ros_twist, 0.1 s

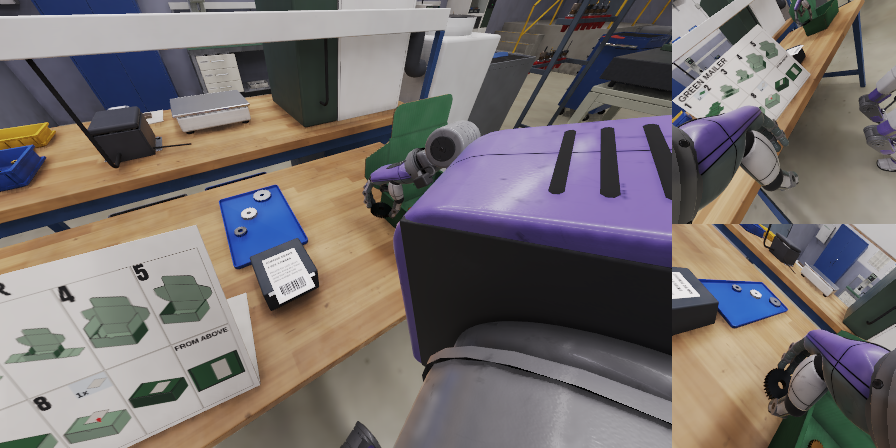R 338 -465 113, 0 0 -100, 100 -4 0, 48, tips 15 13 124, 24 75 126, 6 76 125, -10 43 56. L 249 372 134, 0 0 -100, -57 82 0, 42, tips 15 -18 124, 21 -75 125, 4 -75 126, -13 -76 122. Base. Head -50 45. Camera 148 -62 484, 45 -54 -71, -77 -64 0

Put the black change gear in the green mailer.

right_twist: {linear: {x: -0.082, y: -0.206, z: 0.019}, angular: {x: 0.00, y: -0.04, z: -0.34}}
right_gripper: {position: 0.033}
right_thumb: {thumb_x: 0.000, thumb_y: 0.000, thumb_z: 0.000}
right_index: {index_x: 0.000, index_y: 0.000, index_z: 0.000}
right_middle: {middle_x: 0.000, middle_y: 0.000, middle_z: 0.000}
right_ring: {ring_x: 0.000, ring_y: 0.000, ring_z: 0.000}
left_twist: {linear: {x: 0.000, y: 0.000, z: 0.000}, angular: {x: 0.00, y: 0.00, z: 0.00}}
left_gripper: {position: 0.042}
left_thumb: {thumb_x: 0.000, thumb_y: 0.000, thumb_z: 0.000}
left_index: {index_x: 0.000, index_y: 0.000, index_z: 0.000}
left_middle: {middle_x: 0.000, middle_y: 0.000, middle_z: 0.000}
left_ring: {ring_x: 0.000, ring_y: 0.000, ring_z: 0.000}
cmd_vel: {linear: {x: 0.000, y: 0.000}, angular: {z: 0.00}}
head: {pan: 0.00, tilt: 0.00}
